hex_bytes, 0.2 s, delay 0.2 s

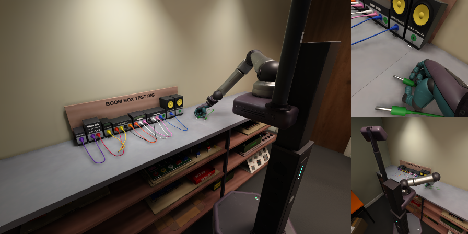R 179 519 1222, -21 94 -27, -80 0 60, 9, tips 18 30 106, 18 64 108, 7 44 74, -10 40 66, -21 39 59. Base. Camera 515, -1 38 92, 100 3 0

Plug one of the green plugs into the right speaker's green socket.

800800800800800800FFF8038127FB80F7C07FD800800800800800800800800800800800800
